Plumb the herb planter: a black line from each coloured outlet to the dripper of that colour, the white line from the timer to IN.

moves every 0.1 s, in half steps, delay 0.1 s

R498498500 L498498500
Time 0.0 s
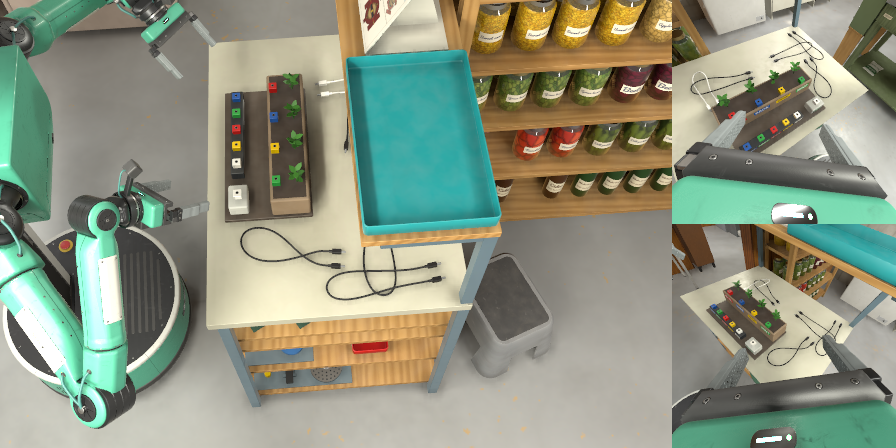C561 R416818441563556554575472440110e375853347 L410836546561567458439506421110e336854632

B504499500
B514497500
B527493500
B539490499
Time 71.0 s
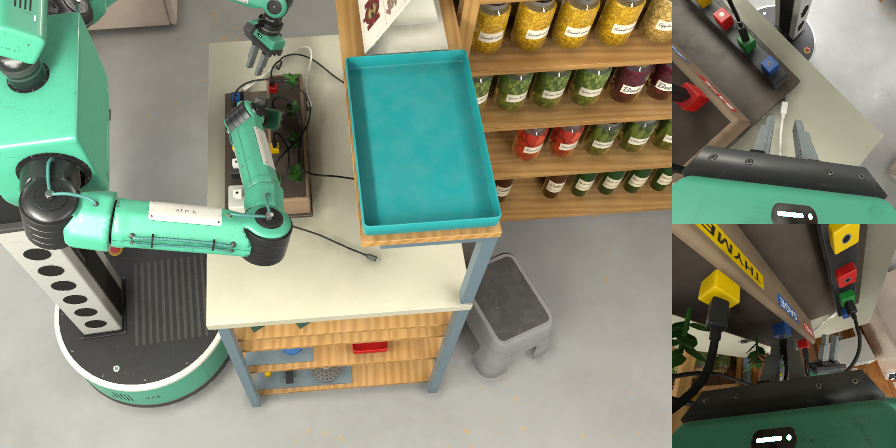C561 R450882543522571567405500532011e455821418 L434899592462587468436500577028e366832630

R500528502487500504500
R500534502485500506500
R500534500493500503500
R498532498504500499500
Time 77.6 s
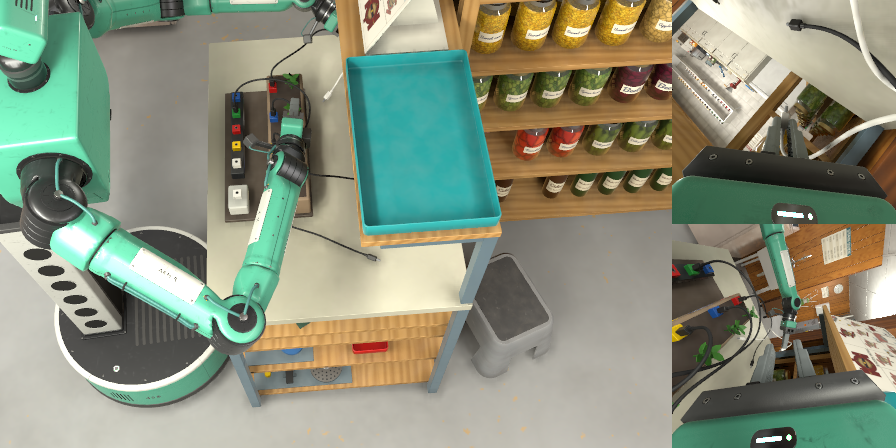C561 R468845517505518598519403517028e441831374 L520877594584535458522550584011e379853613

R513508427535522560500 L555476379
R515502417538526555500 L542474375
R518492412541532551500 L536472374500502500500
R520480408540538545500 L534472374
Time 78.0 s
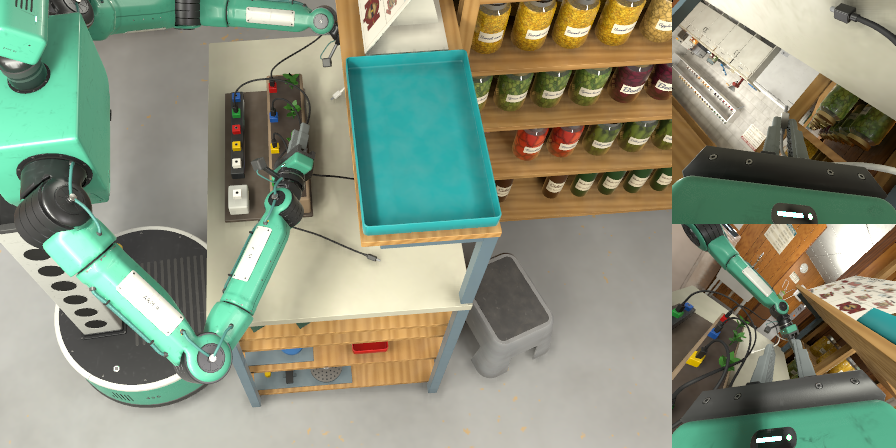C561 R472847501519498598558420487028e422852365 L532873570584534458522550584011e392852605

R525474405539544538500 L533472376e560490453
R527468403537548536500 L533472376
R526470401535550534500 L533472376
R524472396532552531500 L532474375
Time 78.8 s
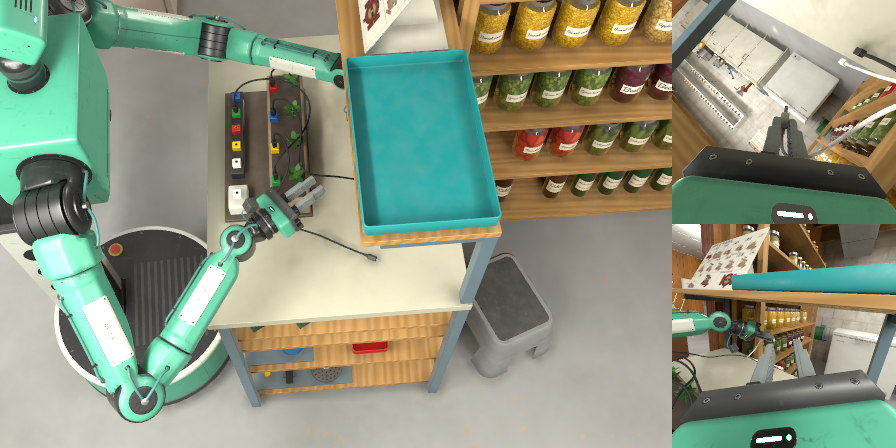C561 R482840457583486554550476417028e387865352 L547864517584535458522550584011e414853578

R500518381513554534500e469490479 L507494374
R496526380511554536500e477488480 L504500373
R492532379506552537500e483486481 L498502372
R488538381504550539500 L493506373
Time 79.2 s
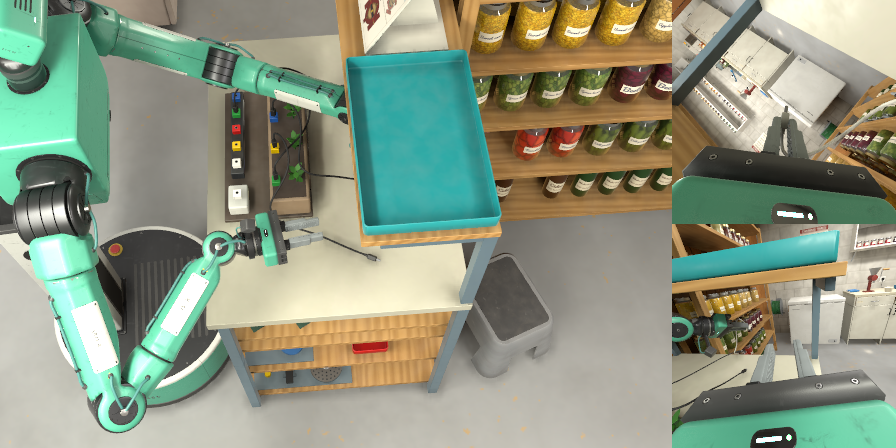C561 R483845431598507518519493402028e379862347 L549863490584535458522550584011e420854557

R484544380502548541500 L491508375
R482546382501546543500 L489508375e508486398
R481546386503544547500 L489508377
R479546387504542551500 L491508387
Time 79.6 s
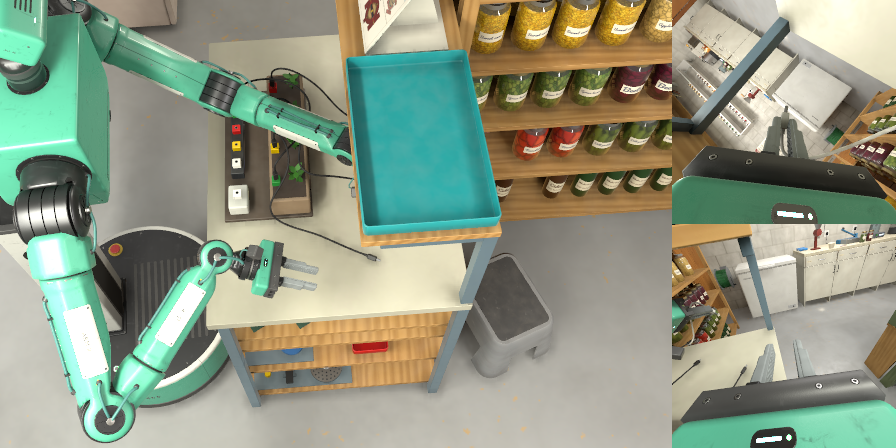C561 R480855406592537487487496401028e376857341 L548866463584535458522549584011e421854535

R474542391510540554500e511472481 L493506418
R471534398516536555500e507474483 L494502448
R467522414522530554500e507474483 L495498479
R466510430527524551500
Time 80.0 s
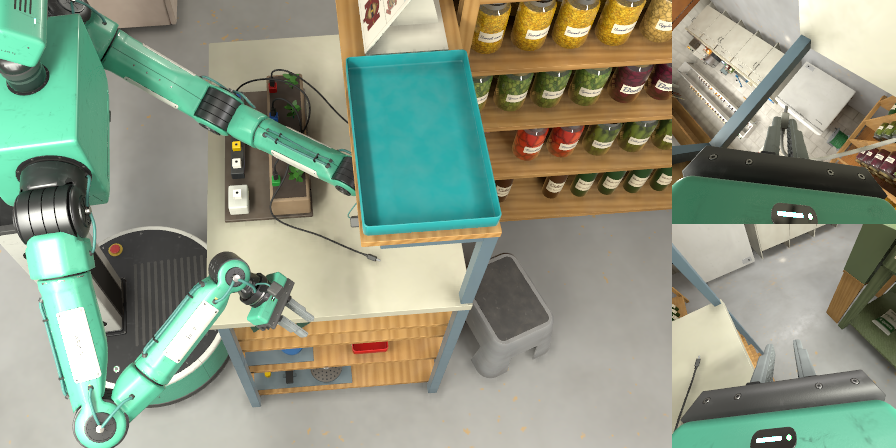C561 R475865383565571471464495407028e376850336 L547867446584535458522549584011e421850519

R473500455526518539500
R482494475520510525500
R489494490510504512500
hold
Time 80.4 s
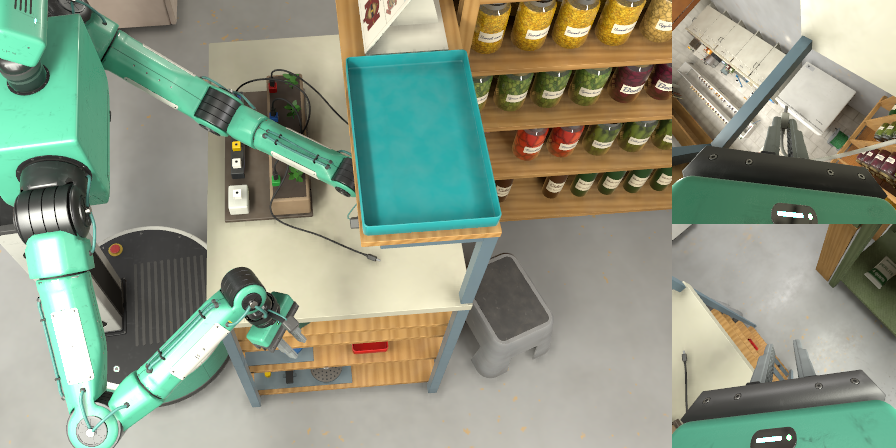C561 R470865374542588479455500411028e377846333 L547867446584535458522549584011e421850518

hold
R497498504
hold
hold
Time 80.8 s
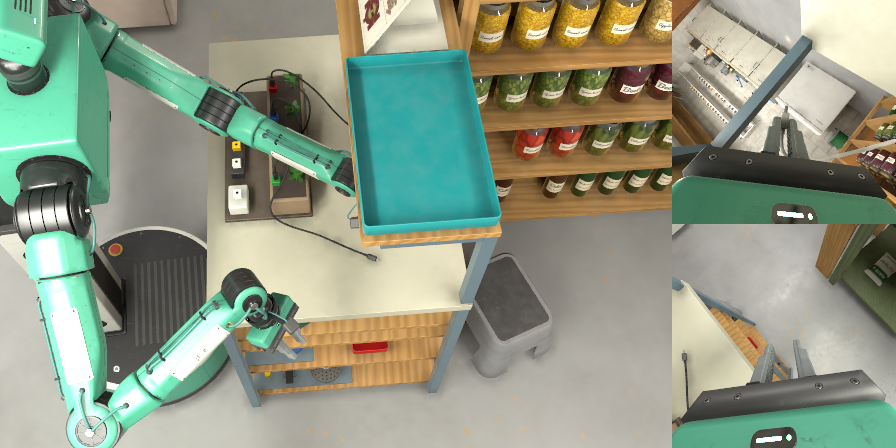C561 R470865374542588479455500411028e377846333 L547867446584535458522549584011e421850518

hold
R497498504 L495496503
hold
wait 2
L484494496500502500500
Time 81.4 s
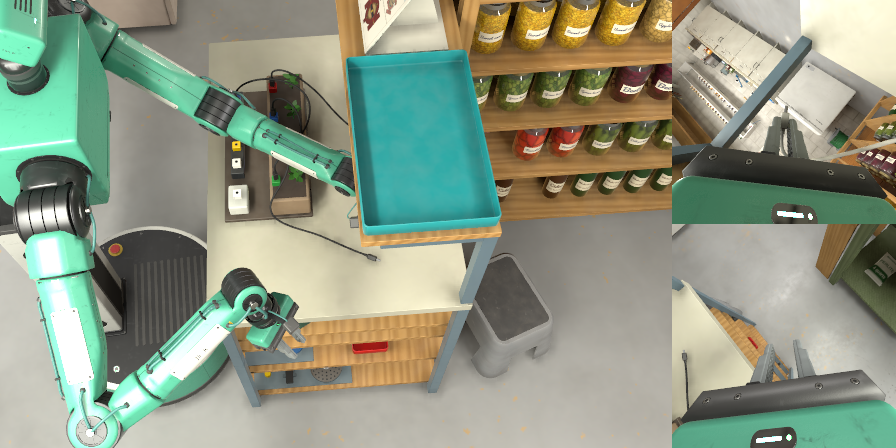C561 R470865374542588479455500411028e377846333 L547867446584535458522549584011e421850519

L468490485500504500500
L440484468502508502500
L416480455501512504500
L399478448501518508500e475534516
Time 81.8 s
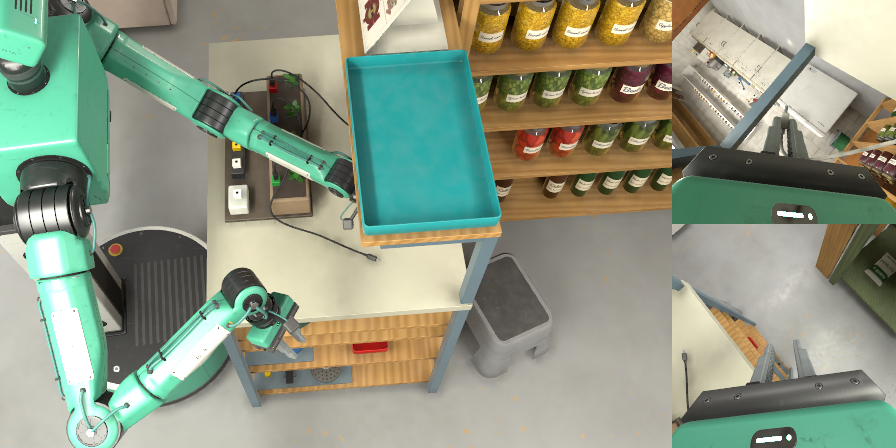C561 R470865374542588479455500411028e377846333 L541866443582536456524549584011e418855520

L390480451498522510500e478532523
L385484458496524514500e477532529
R497498504 L380490463491526517500
L377494471487530520500
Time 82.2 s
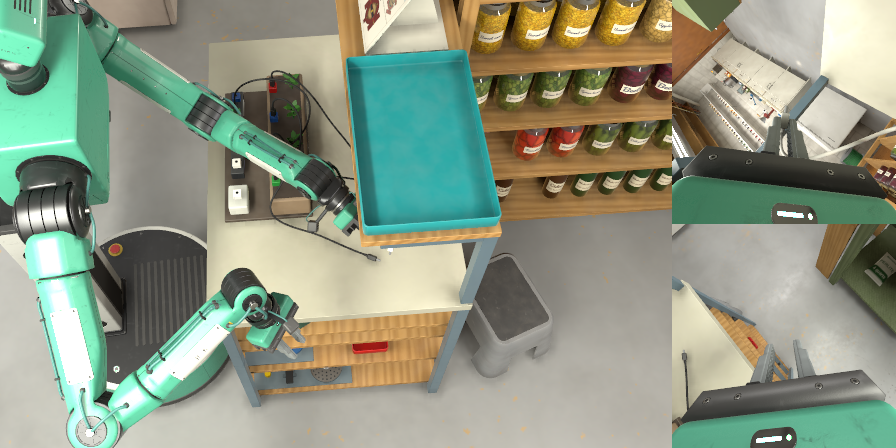C561 R470865374542588479455500411028e377846333 L519862432573541445532552580011e412863524

L376496475482534522500
L377498483478536523500
L378498489476536525500
L378500493472536526500
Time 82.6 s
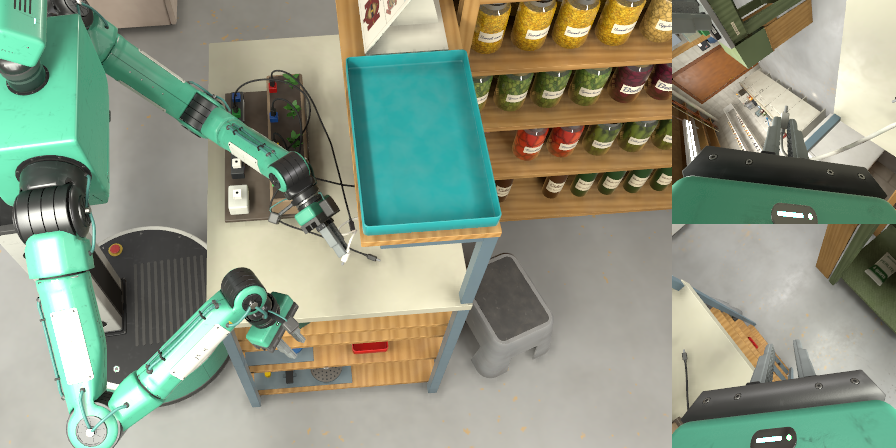C561 R470865374542588479455500411028e377846333 L494862427552542426539566565011e406870532

L380498493470536526500
L386496494468536523500
L395494496469532519500
L419496498475522514500
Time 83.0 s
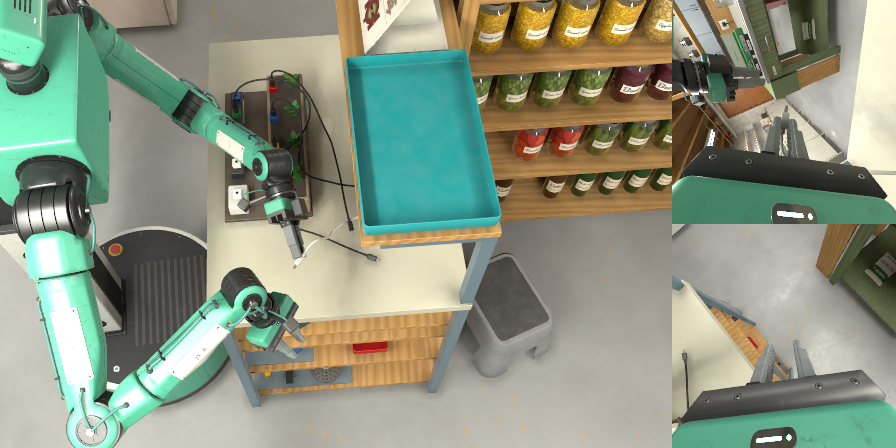C561 R470865375542588479455500411028e377846333 L469862425524532408539583539011e398877540

L447496500482514509500
L473496502491508505500
L491498503
hold
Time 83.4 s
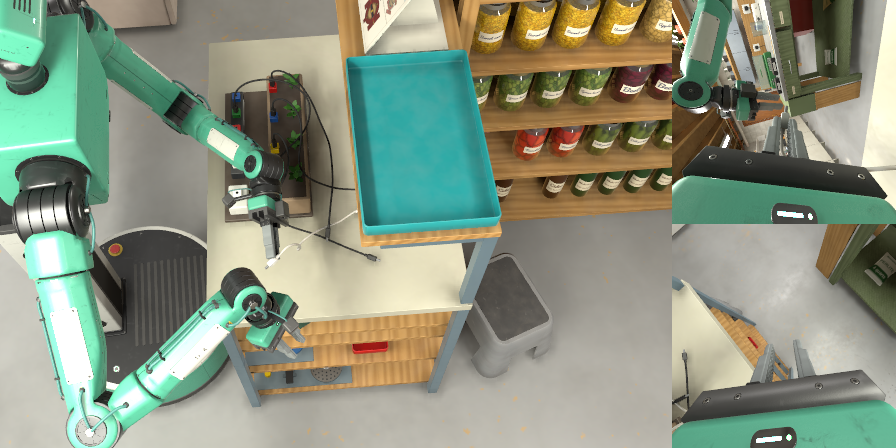C561 R470865374542588479455500411028e377846333 L457861424510521403536590523011e391881543

hold
hold
hold
hold
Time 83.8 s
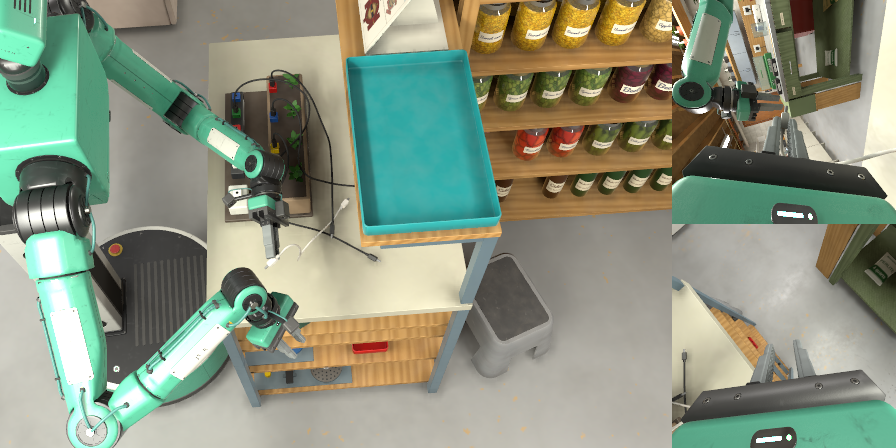C561 R470865374542588479455500411028e377846333 L457862424510521403536591523011e392881543

hold
hold
hold
hold
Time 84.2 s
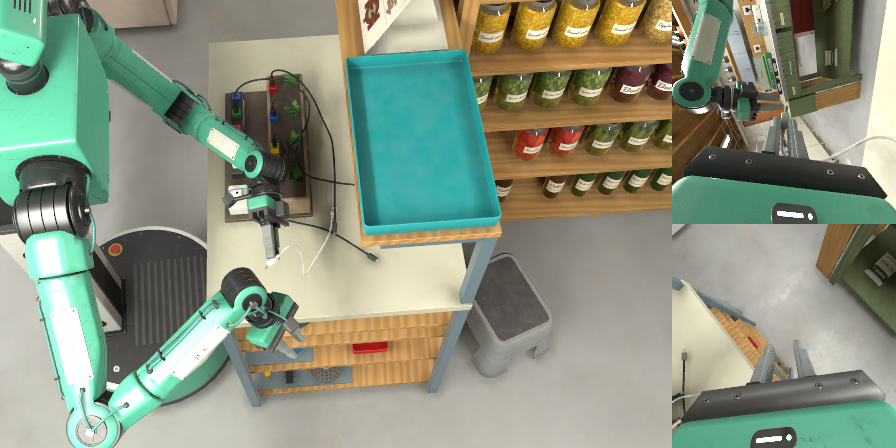C561 R470865374542588479455500411028e377846333 L457862424510521403536591523011e392881543

hold
L496492501508500503500
L493484503517502509500
L491468503532506517500
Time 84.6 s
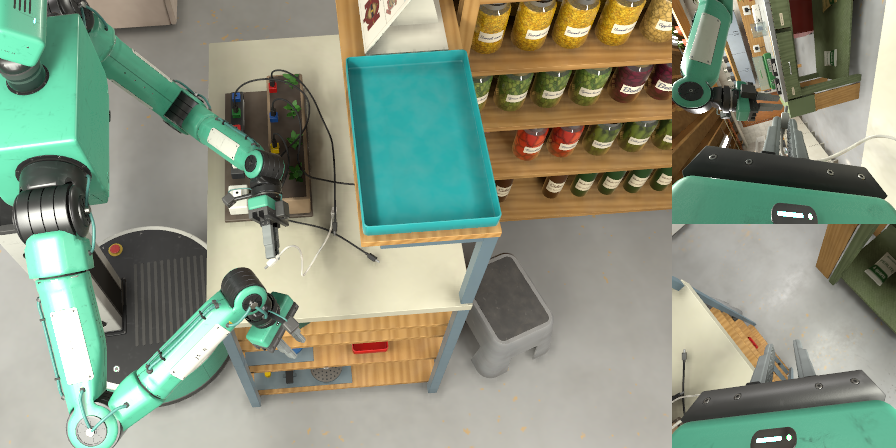C561 R470865374542588479455500411028e377846333 L457861424510523403535590525011e392880543

L487456504547508523500
L485442508555510527500
L482432509557512525500
L482422511557516523500
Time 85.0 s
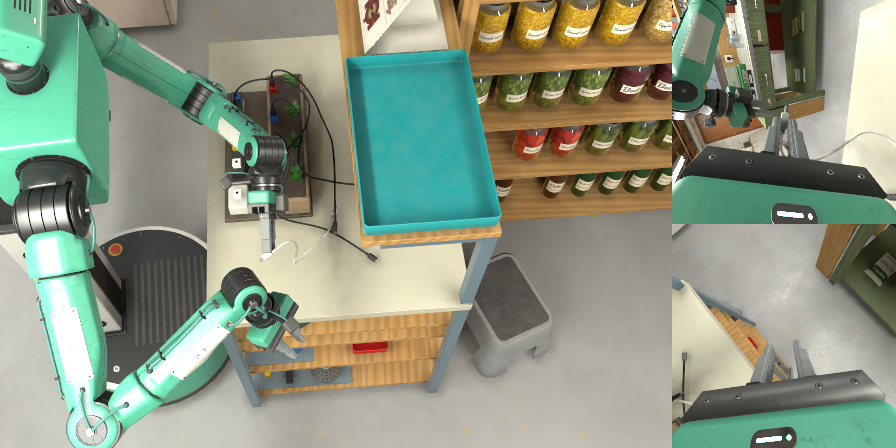C561 R470865375542588479455500411028e377846333 L455853425500551414523584550011e409868541

L480414511555518521500
L480406513550518518500e579366448
L480400513543520513500e572350465
L482396511533522507500e563334484
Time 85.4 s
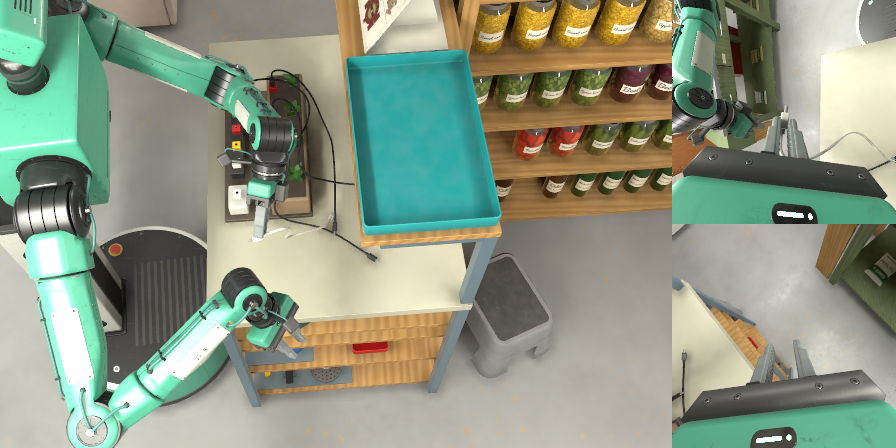C561 R470865374542588479455500411028e377846333 L452835427481579441518562577011e429841531

L484392512524522502500e550330494
L486394512515520496500e534338503
L488402510509518493500e517360507
Re504502503 L490426511503514492500e507406505
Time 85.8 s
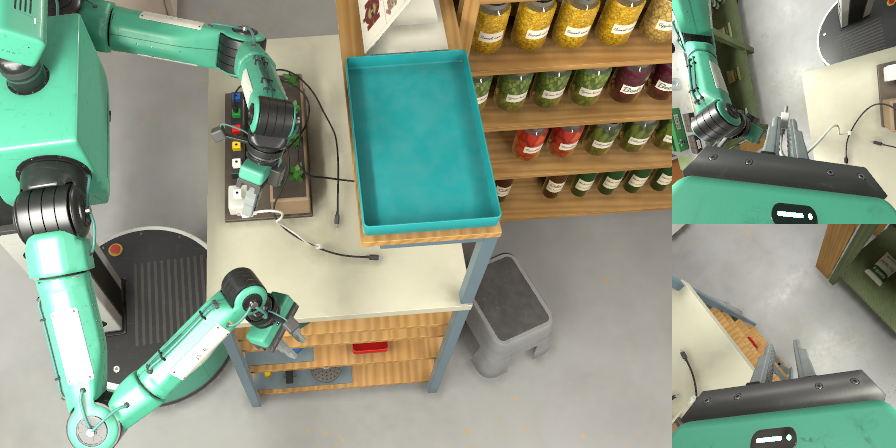C561 R470865375542588479455500411028e377846333 L449813429472588461530546584011e440807530

L492454511499510494500
L496480510
hold
hold
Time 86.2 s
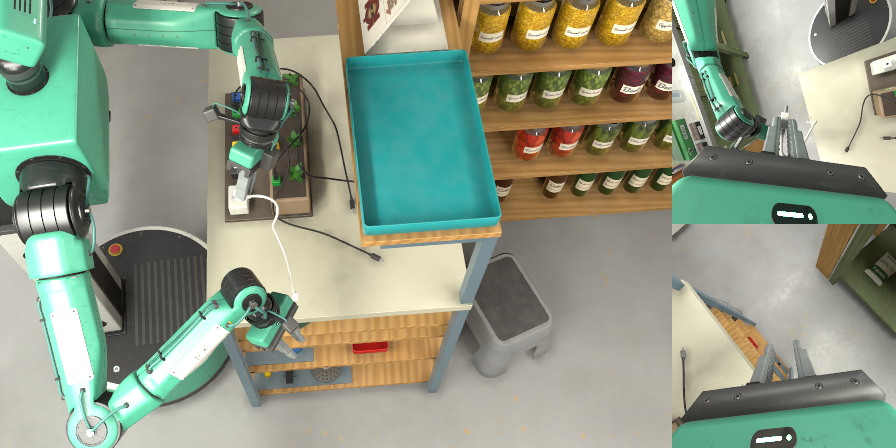C561 R470865375542588479455500411028e377846333 L448802431473589464538544582011e441794531

hold
hold
hold
hold
